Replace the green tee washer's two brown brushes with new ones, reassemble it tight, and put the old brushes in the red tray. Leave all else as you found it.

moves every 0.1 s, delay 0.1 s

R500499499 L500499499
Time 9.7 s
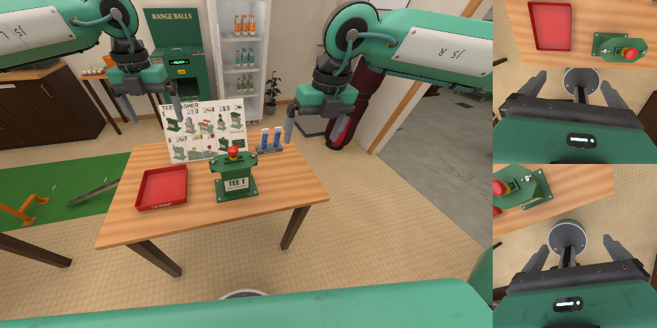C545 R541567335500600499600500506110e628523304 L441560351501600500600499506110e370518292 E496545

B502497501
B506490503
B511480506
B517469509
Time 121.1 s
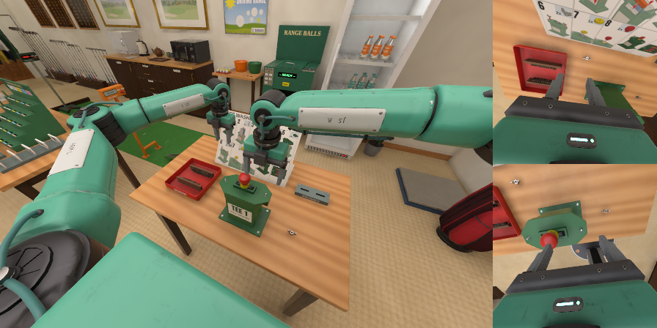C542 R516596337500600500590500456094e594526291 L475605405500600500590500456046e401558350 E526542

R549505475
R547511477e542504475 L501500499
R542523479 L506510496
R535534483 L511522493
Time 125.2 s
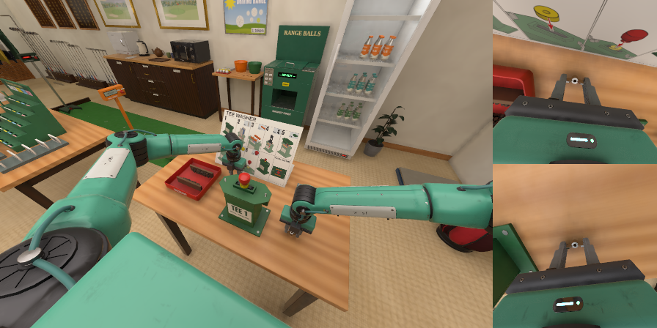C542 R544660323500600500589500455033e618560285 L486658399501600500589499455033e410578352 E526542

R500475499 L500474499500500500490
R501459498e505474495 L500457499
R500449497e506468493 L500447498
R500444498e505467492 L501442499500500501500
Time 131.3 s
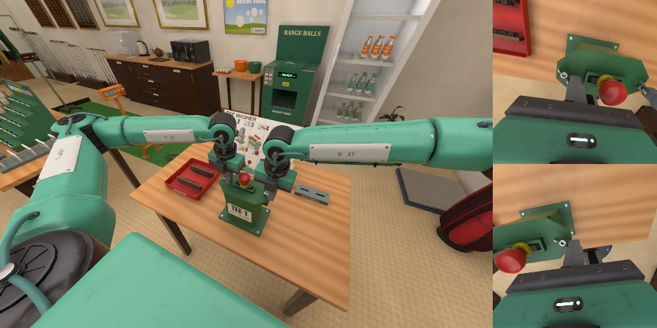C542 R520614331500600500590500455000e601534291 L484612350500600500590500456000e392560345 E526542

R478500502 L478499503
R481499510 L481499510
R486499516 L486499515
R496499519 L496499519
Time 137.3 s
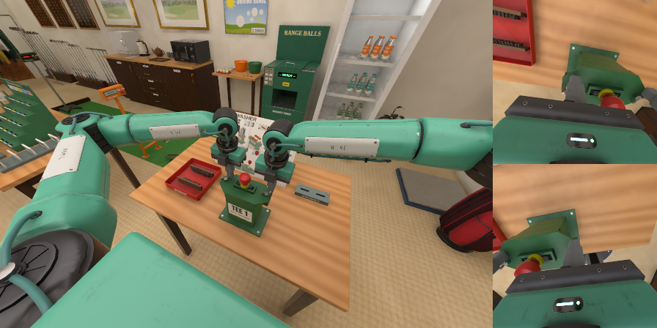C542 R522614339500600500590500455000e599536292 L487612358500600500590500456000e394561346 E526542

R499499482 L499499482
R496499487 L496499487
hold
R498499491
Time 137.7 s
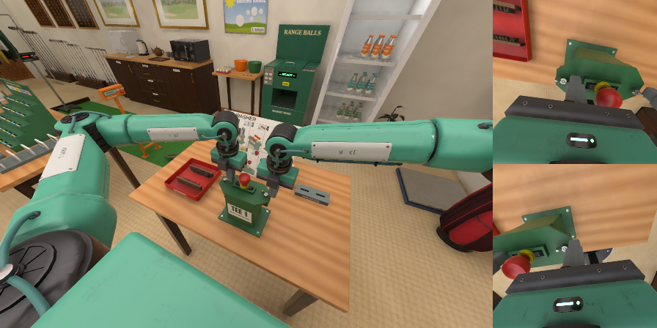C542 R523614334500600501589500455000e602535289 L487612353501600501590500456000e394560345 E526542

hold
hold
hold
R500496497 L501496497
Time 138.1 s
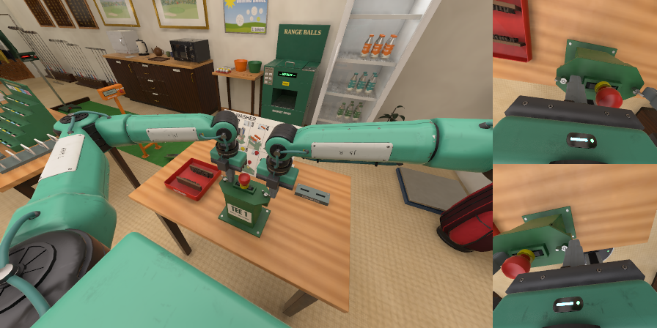C542 R523614333500600501589500455000e602534289 L487612353501600501590500456000e394560345 E526542

R502490500 L503491501
R503473499 L501477502499499501500
R504459496 L495467503
R507460492e507479489 L482468506
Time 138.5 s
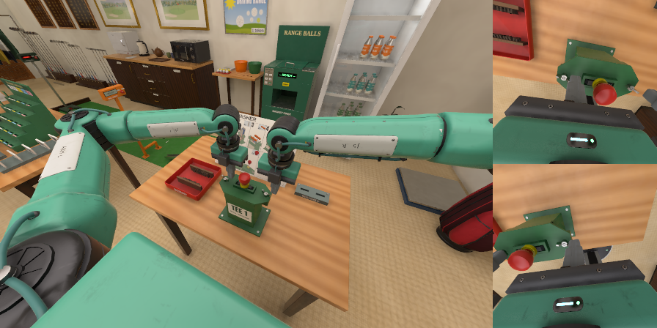C542 R524607335500600501590500455000e603533290 L487606355500600500590500456000e395559347 E526542

R510469488 L469474510
R507482490 L466479510
L471484508
L484490504
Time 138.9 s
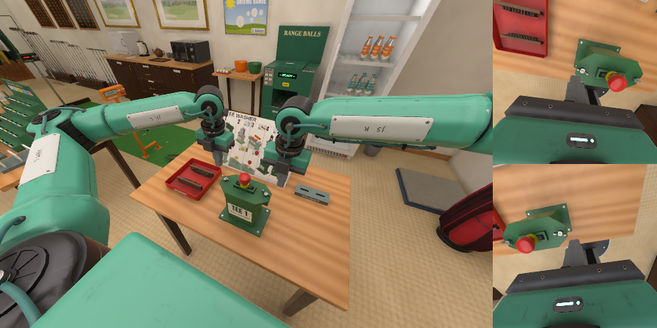C542 R527597332500600500590500455000e606526285 L475596359500600500590500456000e387556342 E526542

hold
hold
hold
hold
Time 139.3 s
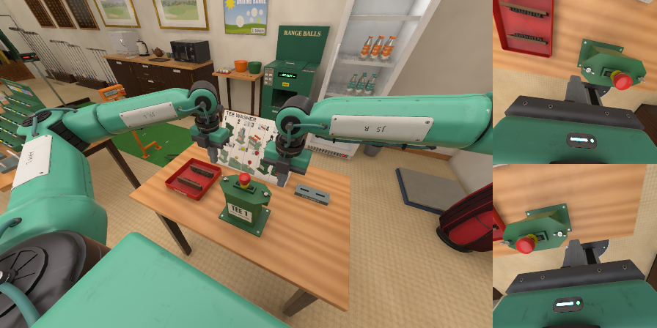C542 R527597332500600500590500455000e606526285 L473595360500600500590500456000e384556339 E526542

hold
R500499498
R500499498 L500499499
hold
L500499498
hold
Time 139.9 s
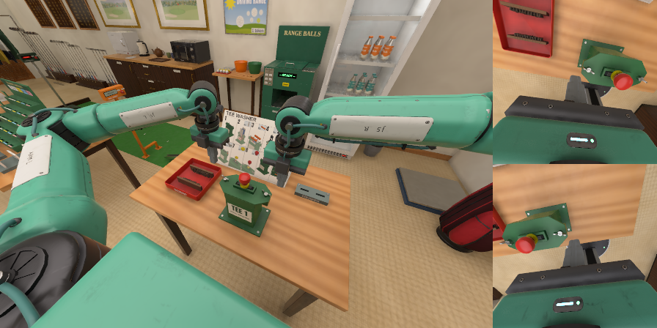C542 R526597331500600500590500455000e606526285 L473595360500600500590500456000e384556339 E526542

hold
R508492491500500500540 L490492501500500500540
R517484484500500500540 L479484503500500500540
R525476477501500500540 L469476503501500500540
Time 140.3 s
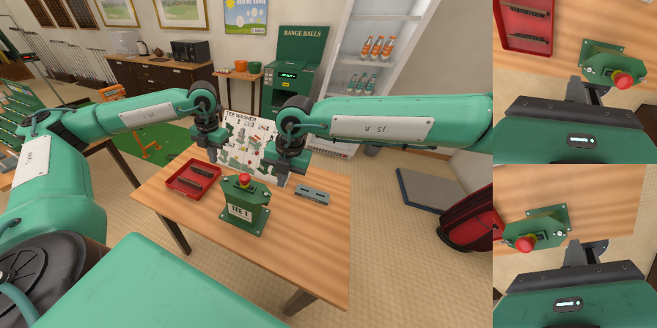C542 R527596330500600500590500455000e607525284 L471594360500600500590500456006e383556338 E526542

R527474473500500500540 L466474503501500500540
R524477476500500500540 L469477504500500500534
R519484483e516492482 L477483503
R511491491 L488491502
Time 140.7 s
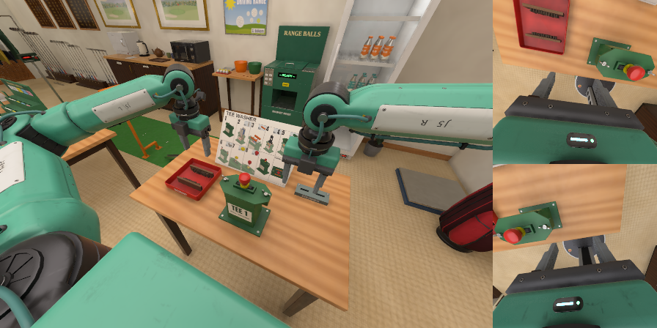C542 R537587322500600501590500455079e618521275 L458585362501600500590500456080e374555331 E526542

L496496501
hold
hold
hold
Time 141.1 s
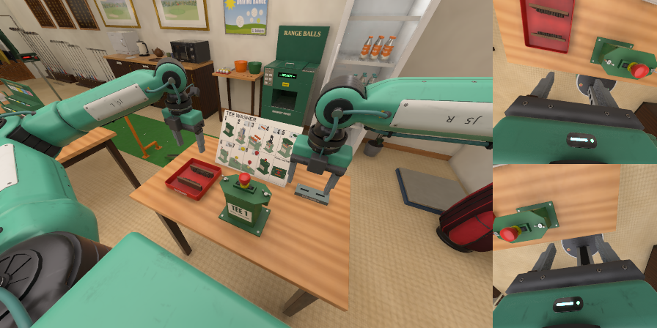C542 R540584319500600500590500455080e620519272 L454583363500600500590499456080e373555329 E526542

hold
L501498498
hold
hold
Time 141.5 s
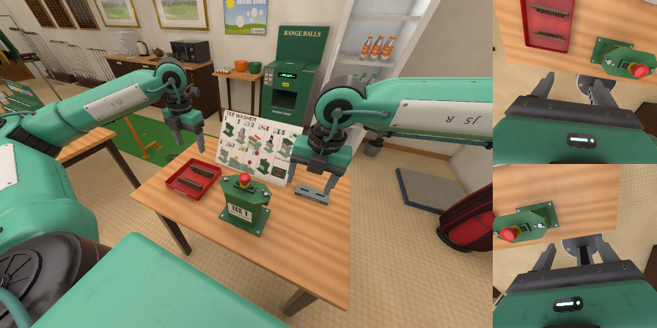C542 R540584319500600500590500455080e620519272 L455583363500600500590500456080e373555329 E526542

L501499498
hold
hold
hold
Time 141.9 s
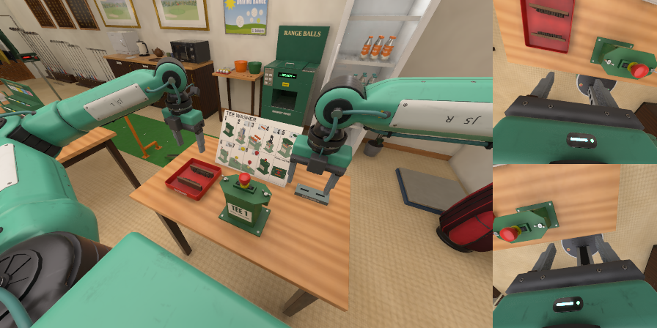C542 R540584319500600500590500455080e620519272 L455582363500600500590500456080e373555329 E526542

done
